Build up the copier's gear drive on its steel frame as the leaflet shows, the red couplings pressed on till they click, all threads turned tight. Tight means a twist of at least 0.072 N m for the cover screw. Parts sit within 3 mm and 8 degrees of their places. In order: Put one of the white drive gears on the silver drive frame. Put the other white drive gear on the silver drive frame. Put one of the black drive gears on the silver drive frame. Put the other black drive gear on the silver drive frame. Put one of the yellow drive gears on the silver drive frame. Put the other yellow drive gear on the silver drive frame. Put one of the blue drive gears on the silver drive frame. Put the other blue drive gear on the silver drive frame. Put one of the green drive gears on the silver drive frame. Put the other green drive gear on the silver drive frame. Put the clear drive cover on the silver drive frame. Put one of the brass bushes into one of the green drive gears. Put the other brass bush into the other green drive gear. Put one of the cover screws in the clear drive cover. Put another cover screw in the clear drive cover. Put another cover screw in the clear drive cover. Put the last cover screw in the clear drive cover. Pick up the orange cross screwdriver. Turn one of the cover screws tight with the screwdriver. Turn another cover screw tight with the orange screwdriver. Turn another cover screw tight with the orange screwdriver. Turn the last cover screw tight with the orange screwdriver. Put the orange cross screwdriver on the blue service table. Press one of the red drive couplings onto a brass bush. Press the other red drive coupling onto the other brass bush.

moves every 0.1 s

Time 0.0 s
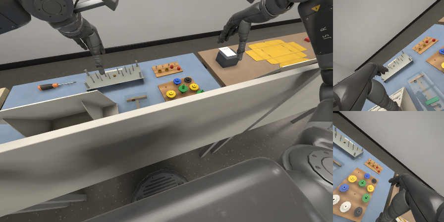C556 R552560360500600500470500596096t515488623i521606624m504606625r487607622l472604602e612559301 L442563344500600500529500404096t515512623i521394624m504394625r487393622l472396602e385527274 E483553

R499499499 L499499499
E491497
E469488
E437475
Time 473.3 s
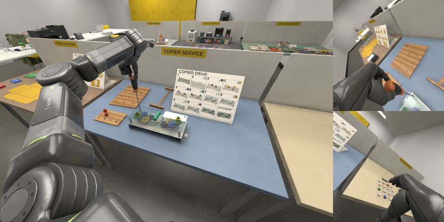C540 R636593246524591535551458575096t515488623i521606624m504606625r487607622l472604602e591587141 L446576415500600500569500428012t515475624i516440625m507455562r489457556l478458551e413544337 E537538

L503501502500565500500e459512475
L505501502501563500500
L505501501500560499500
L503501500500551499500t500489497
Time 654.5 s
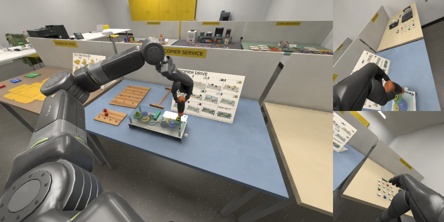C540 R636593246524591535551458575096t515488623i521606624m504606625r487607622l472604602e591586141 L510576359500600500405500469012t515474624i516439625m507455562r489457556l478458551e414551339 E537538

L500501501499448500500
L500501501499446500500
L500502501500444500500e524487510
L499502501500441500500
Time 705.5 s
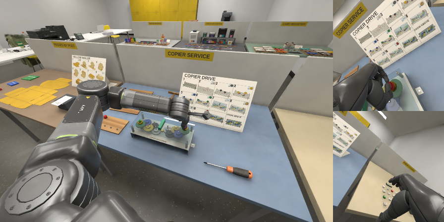C540 R636593246524591535551458575096t515488623i521606624m504606625r487607622l472604602e591586141 L516620361501600500472501404000t518459601i518442607m507456565r490458558l479459552e430560345 E537538

Lt500501503i501505498m500499498
L498506499t500503503i501504498m500499500
L498501499t500508505i500498499m500500504r500501503l501501502
L499495499t500512506i499492501m500501509r500501504l501502506
L499488499t499515505i498489501m500501509r500501508l500501504
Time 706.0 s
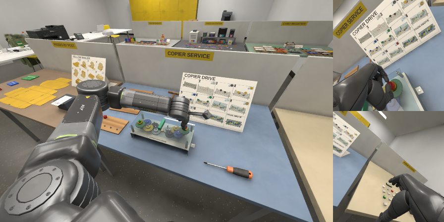C540 R636593246524591535551458575096t515488623i521606624m504606625r487607622l472604602e590586141 L515619361500600499472500404002t518464604i518439607m507456568r490459560l479460554e429560345 E537538

L499485500t499513504l500501503
L500486501t499506501r500500504l500500502
L500490501t500502500
Ll501500502
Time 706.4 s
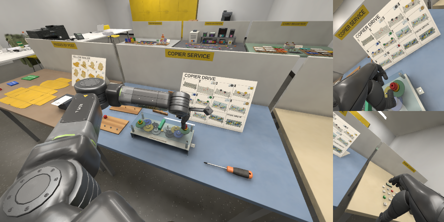C540 R636593246524591535551458575096t515488623i521606624m504606625r487607622l472604602e591586141 L515614361500600500472500404017t517476607i517431608m506457574r490460566l478461558e429558345 E537538

hold
hold
hold
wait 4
L492501505t500502500i500498500
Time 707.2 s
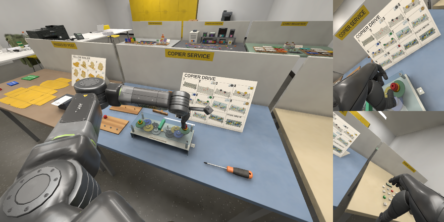C540 R636593246524591535551458575096t515488623i521606624m504606625r487607622l472604602e590586141 L515614361500600500472500404017t517476607i517430608m506457574r490459566l479461559e429558345 E537538

L483502511
L470503519500499500500i500499500
L459504526e464497485
L454505529500499500500
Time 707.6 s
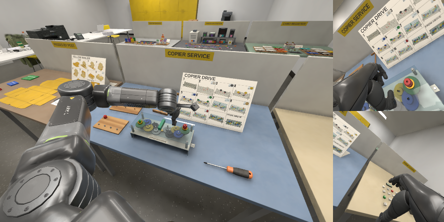C540 R636593246524591535551458575096t515488623i521606624m504606625r487607622l472604602e590586141 L502615369500600500473500404020t517477607i517429608m506457574r490459566l479461559e419558341 E537538

L453505530500499500500
L454505529500499500500
L453505530500499500500
L454505529500499500500
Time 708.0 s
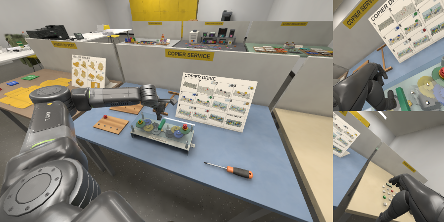C540 R636593246524591535551458575096t515488623i521606624m504606625r487607622l472604602e591586141 L483617381500600500474500403020t517478607i517429608m506457574r490459566l479461559e404558333 E537538

L455505529
L454505529500499500500
L454505529
L453505528501499500500
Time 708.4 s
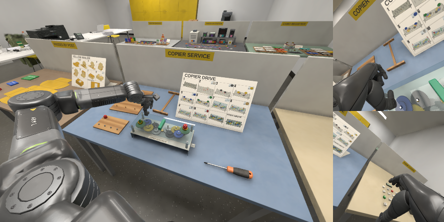C540 R636592246524591535551458575096t515488623i521606624m504606625r487607622l472604602e591586141 L465620393500600499475499403020t517478607i517429608m506457574r490459566l479461559e395558325 E537538

L453505526501498500500
L451505520
L449505514
L448505510500499500500
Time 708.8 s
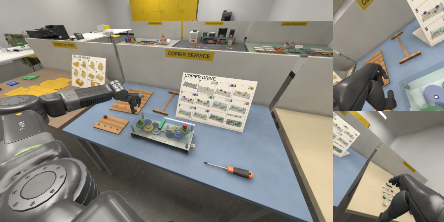C540 R636592246524591535551458575096t515488623i521606624m504606625r487607622l472604602e591586141 L444622401500600500477500403020t517478607i517429608m506457574r490459566l479461559e389558319 E537538

L447505509
L446505508500499501500
L447505508500499501500
L447505508500499500500e491501489
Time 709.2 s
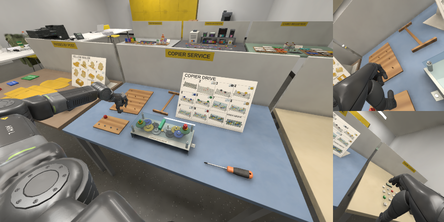C540 R636592246524591535551458575096t515488623i521606624m504606625r487607622l472604602e591586141 L422624404500600500478500402020t517478607i517429608m506457574r490459566l479461559e385557313 E537538

L448505508500499500500e493502491
L448504508e495501494
L447504508500499501500e498501498
L448505508
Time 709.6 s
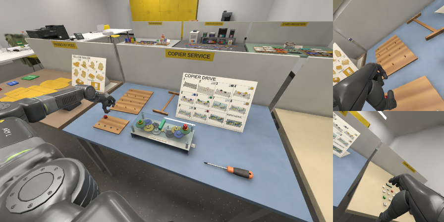C540 R636592246524590535551457575096t515488623i521606624m504606625r487607622l472604602e591586141 L400626407500600499480499402020t517478607i517429608m506457574r490459566l479461559e383557310 E537538

L451507508500499500500
L462512506
L475518504
L487521502501500501500
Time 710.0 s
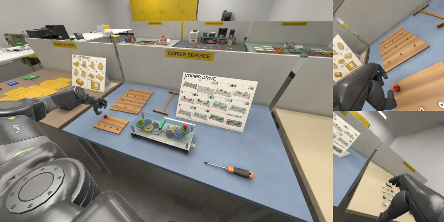C540 R636592246524591535551458575096t515488623i521606624m504606625r487607622l472604602e591586141 L385632410500600499480500402020t517478607i517429608m506457574r490459566l479461559e385558314 E537538

L496520501
L501514500
L502508500
L501504500
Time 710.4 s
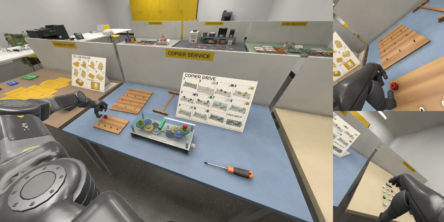C540 R636592246524591535551458575096t515488623i521606624m504606625r487607622l472604602e591586141 L385638410500600500480500402020t517478607i517429608m506457574r490459566l479461559e387559316 E537538

L502502501
L502500501
hold
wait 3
L503498500
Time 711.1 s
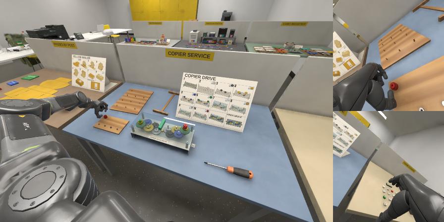C540 R636592246524591535551458575096t515488623i521606624m504606625r487607622l472604602e591586141 L385638410500600500480500402020t517478607i517429608m506457574r490459566l479461559e387559316 E537538

hold
hold
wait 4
L502505500
L502511501499500500500
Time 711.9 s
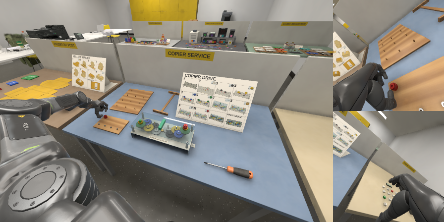C540 R636592246524591535551458575096t515488623i521606624m504606625r487607622l472604602e591586141 L385639410500600500480500402020t517478607i517429608m506457574r490459566l479461559e387559316 E537538

L502514501
L501513501
L501510500
L500506500
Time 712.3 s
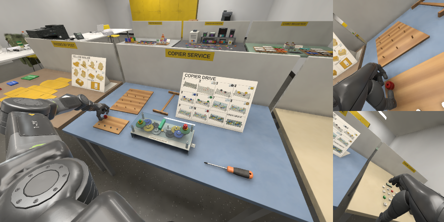C540 R636592246524591535551458575096t515488623i521606624m504606625r487607622l472604602e591586141 L385644410500600499480499402020t517478607i517429608m506457574r490459566l479461559e390560319 E537538

L501503500
hold
hold
hold
Lt500495500i500505500
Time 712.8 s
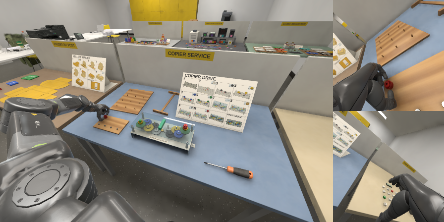C540 R636592246524591535551458575096t515488623i521606624m504606625r487607622l472604602e591586141 L385646410500600499480499402020t517478607i517429608m506457574r490459566l479461559e390560320 E537538

hold
Li501505500
Lt500498500i501505500
Li501505500
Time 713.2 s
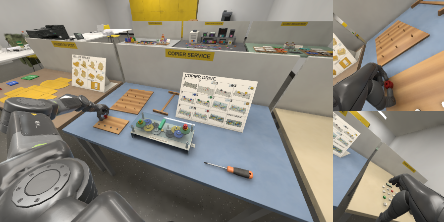C540 R636592246524591535551458575096t515488623i521606624m504606625r487607622l472604602e591586141 L385646410500600499480499402011t517472607i518435608m507457574r490459566l479461559e390560320 E537538

Lt500498500i500505500
Lt500501499i500501499
Lt500498498i500503498m500500499r500500499l500500499
Lt500495498i501505497m500500497r500500497l500500497
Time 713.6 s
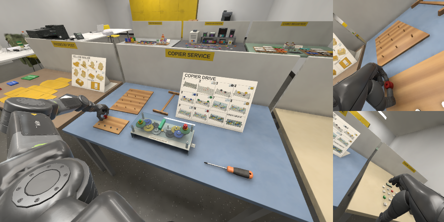C540 R636592246524591535551458575096t515488623i521606624m504606625r487607622l472604602e591586141 L385645410500600499480499402010t517473606i518438608m507457574r490459566l479461559e390560320 E537538

Lt501494498i501506497l501500497
Lt501493498i501507497m500500497r500500497
Lm500500497r500500497l501499498
Lm500500497l500500498
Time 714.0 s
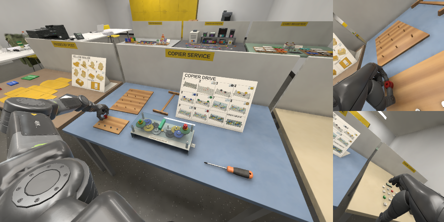C540 R636592246524591535551458575096t515488623i521606624m504606625r487607622l472604602e591586141 L385645410500600499480499402008t517471607i518438608m507456570r490460562l479461556e390560320 E537538

Lm500500497r500500497l500500498
Lm500500497l500500498
L501499501m500500497r500499497l500499498
L501494501
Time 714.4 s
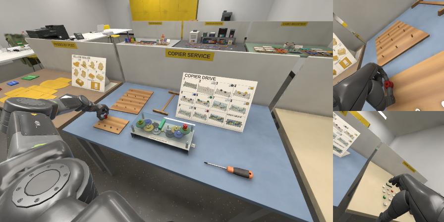C540 R636592246524591535551458575096t515488623i521606624m504606625r487607622l472604602e591586141 L385645410500600499480499402008t518470607i518438608m507456566r490459559l479460553e390560320 E537538

L503488499m500499498r500499498l500499499
L513481494500501500500
L524476488500503500500
L537474482500505500500m500499499r500499499l500499499
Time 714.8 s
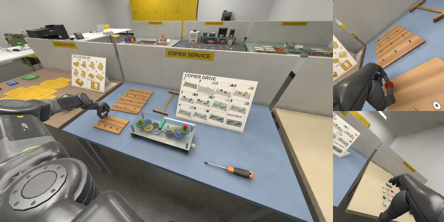C540 R636592246524591535551458575096t515488623i521606624m504606625r487607622l472604602e591586140 L390639407500600499478500402009t518470607i518438608m507455564r490459557l478459552e386559314 E537538

L544476478500506501500e482496475
L549478477500507501500e487497478
L549478477500507500500e490497482
L549479476500507500500e492497485
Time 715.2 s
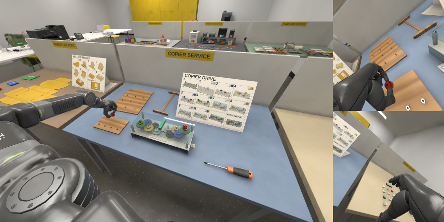C540 R636593246524591535551458575096t515488623i521606624m504606625r487607622l472604602e591586141 L409630398499600500470500405009t518470607i518438608m507455563r490458557l478458551e380557305 E537538

L549479476500507500500e494498488
L550479477499507500500e496499492
L549479477499507499500
L549479477499507499500
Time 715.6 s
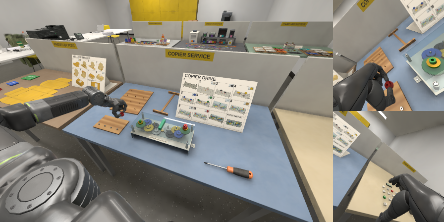C540 R636593246524591535551458575096t515488623i521606624m504606625r487607622l472604602e591586141 L428621389499600500461500408009t518470607i518438608m507455563r490458557l478458551e378557302 E537538

L549480476499507500500
L549480477500507500500
L548480477500507500500
L539485482499506500500
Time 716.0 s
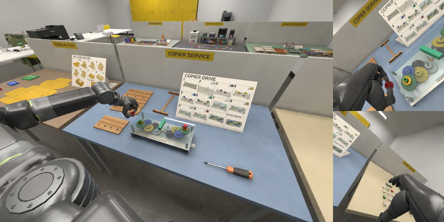C540 R636593246524591535551458575096t515488623i521606624m504606625r487607622l472604602e591586141 L447613379499600501452500412009t518470607i518438608m507455563r490458557l478458551e379556304 E537538

L529491487499504500500
L516499493
L506504498
L501504500
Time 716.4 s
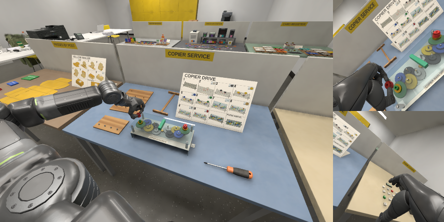C540 R636593246524591535551458575096t515488623i521606624m504606625r487607622l472604602e591586141 L455611375499600500449500414009t518470607i518438608m507455563r490458557l478458551e380556307 E537538

L501502501
hold
L501500501500501500500
hold
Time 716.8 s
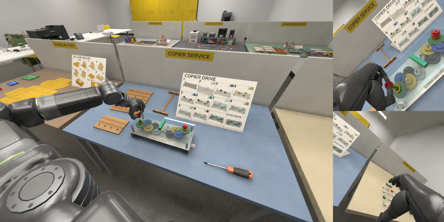C540 R636593246524591535551458575096t515488623i521606624m504606625r487607622l472604602e591586141 L455612375499600500448500415009t518470607i518438608m507455563r490458557l478458551e381556307 E537538

hold
hold
Lt499494496r499499499
hold
L500501501
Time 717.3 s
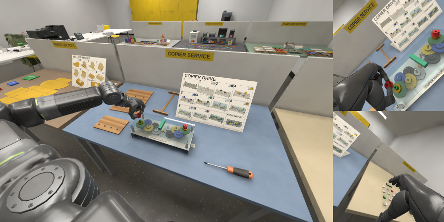C540 R636593246524591535551458575096t515488623i521606624m504606625r487607622l472604602e591586141 L455612375500600500448500415009t517470607i518438608m507455563r490457556l478458551e381556307 E537538

hold
hold
hold
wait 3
L502504501496500502500t501491495i502511495
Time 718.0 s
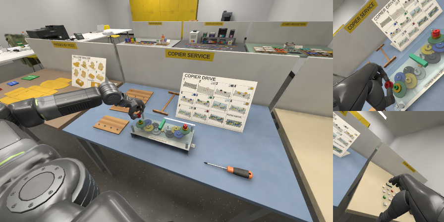C540 R636593246524591535551458575096t515488623i521606624m504606625r487607622l472604602e591586141 L455613375499600500448499415009t517470607i518438608m507455563r489457556l478458551e381556307 E537538

L503509501492500504500t501489494i503513494
L504511502490500505500
L503511502489500506500t501488493
L502509502490500506500
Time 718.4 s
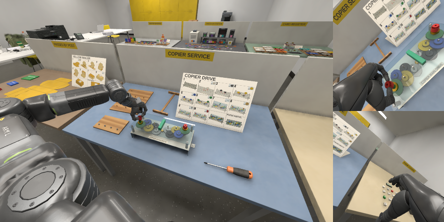C540 R636593246524591535551458575096t515488623i521606624m504606625r487607622l472604602e591586141 L456617374492599485449483416009t517470607i520438609m507455563r489457556l478458551e384556313 E537538

L501507502491500505500
L502504502491500505500
L503503503490500506500
L502503502
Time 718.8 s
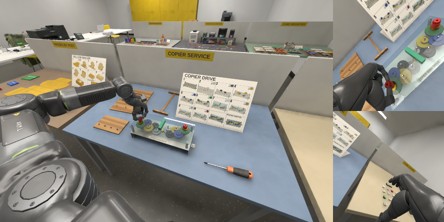C540 R636593246524591535551457575096t515488623i521606624m504606625r487607622l472604602e591586141 L456619375485595473451469419009t517470607i520438609m507455563r489457556l478458551e389557319 E537538

L501503501497500502500
L499503500
L499503499
L499503498
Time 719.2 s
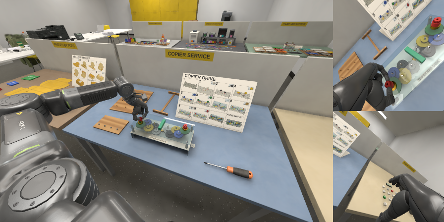C540 R636593246524591535551458575096t515488623i521606624m504606625r487607622l472604602e591586141 L456619375484595472451468419008t517470606i520437609m507455563r489457556l478458551e390558321 E537538

L498503497t502489494
L498503497501500500500
L498503497502500499500
L498503496505500497500
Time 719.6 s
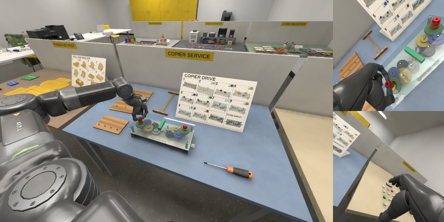C540 R636593246524591535551458575096t515488623i521606624m504606625r487607622l472604602e591586141 L455619374485595474450470418008t517469606i520437609m507455563r489457556l478458551e389557319 E537538

L498503497508500495500
L498502498509500494500
L499502500508500495500
L500502501505500497500
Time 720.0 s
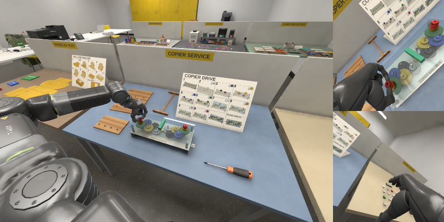C540 R636593246524591535551457575096t515488623i521606624m504606625r487607622l472604602e591586141 L455619374492599485449483416008t517469606i520437609m507455563r489457556l478458551e385557314 E537538

hold
L501502501
Lt502490495i500514492
hold
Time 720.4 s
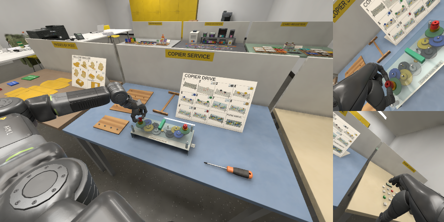C540 R636593247524591535551458575096t515488623i521606624m504606625r487607622l472604602e591586141 L455619374493599486449484416009t518470607i518437609m507455563r489457556l478458551e385556314 E537538

hold
hold
L500504500t503483491i504518489
L500506500t503479488i505522486
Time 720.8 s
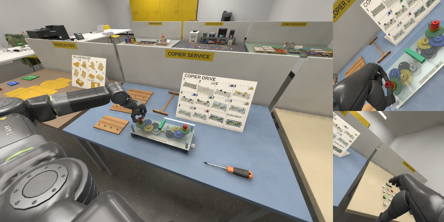C540 R636593246524591535551457575096t515488623i521606624m504606625r487607622l472604602e591586141 L456620374493599486449484416009t518470607i518438608m507455563r489457556l478458551e385556314 E537538

L500508500
L500508500500500500500i505522486
L500509501
hold
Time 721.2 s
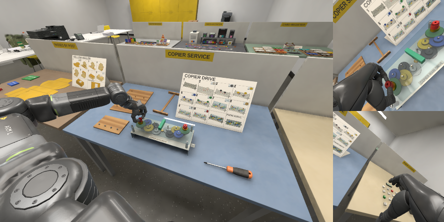C540 R636593247524590535551457575096t515488623i521606624m504606625r487607622l472604602e591586142 L456620375493599487449485415009t518470607i518438608m507455563r489457556l478458551e385556314 E537538

L499510501
hold
hold
hold
L499511501t502476486i505524484
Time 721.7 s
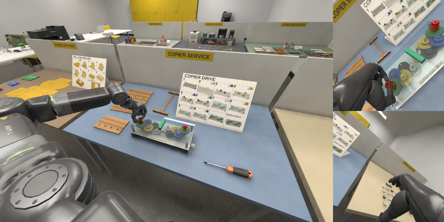C540 R636593247524591535551457575096t515488623i521606624m504606625r487607622l472604602e591586142 L456620375493599487449485415009t519470607i518438608m507455563r489457556l478458551e385557315 E537538

L499513501t502475485i506524483
L498514501
L498515502
hold
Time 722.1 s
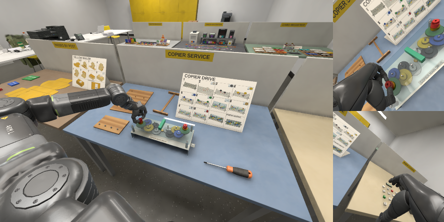C540 R636593247524590535551457575096t515488623i521606624m504606625r487607622l472604602e591586142 L456621375493599487449485415009t518471607i518438607m507455563r489457556l478458551e385557315 E537538

L499513501
L499515501
hold
hold
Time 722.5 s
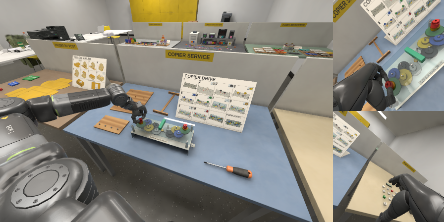C540 R636593247524590535551457575096t515488623i521606624m504606625r487607622l472604602e591586143 L456621376494599487449486415009t518471606i518438607m507455563r489457556l478458551e385557315 E537538

hold
L498513501t502477487i505523486
L498510502t502478488i505521488
L498508502t501479489
L498507502t501480489i504520489
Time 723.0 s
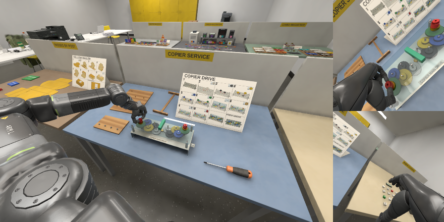C540 R636593247524591535551457575096t515488623i521606624m504606625r487607622l472604602e591586142 L455621375493599486449485416009t518471607i518438607m507455563r489457556l478458551e385557315 E537538

Li504519489
L498506502t501481490
Li504518490
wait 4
L498507502498500502500
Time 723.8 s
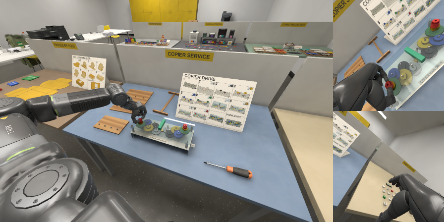C540 R636593247524591535551457575096t515488623i521606624m504606625r487607622l472604602e591586142 L455621375493599486448485416009t518471607i518438607m507455563r489457556l478458551e385556314 E537538

L497507503
L497507503497500502500
hold
hold
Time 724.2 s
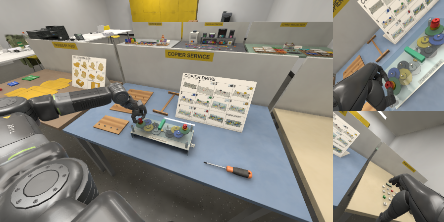C540 R636593247524591535551457575096t515488623i521606624m504606625r487607622l472604602e591586142 L455621375492598484449482416009t518471607i518438607m507455563r489457556l478458551e386557316 E537538

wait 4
L497505502
L497504502499499501500
L497503502
L497502502t501486493i503513494
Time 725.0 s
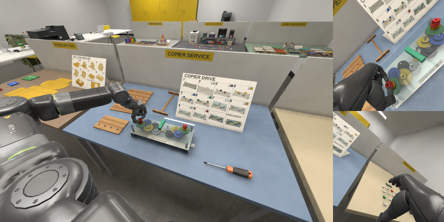C540 R636593247524591535551458575096t515488623i521606624m504606625r487607622l472604602e591586141 L455621375491598483449481416009t518471607i518439607m507455563r489457556l478458551e386557316 E537538

Lt500495498i501505498
Lt500501500i500499500
Lt500502500
Lt499503500i499498500
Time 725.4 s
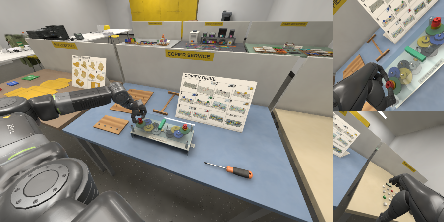C540 R636593246524591535551458575096t515488623i521606624m504606625r487607622l472604602e591586141 L455621375491598483449480416011t519472607i518438607m507455563r489457556l478458551e386557315 E537538

Lt499503500i499497500
Lt499505500i499494500m500501502r500501501l500501501
Lt499502499m500501505r500500503
Lt499500499m500500506r500501504l501502505
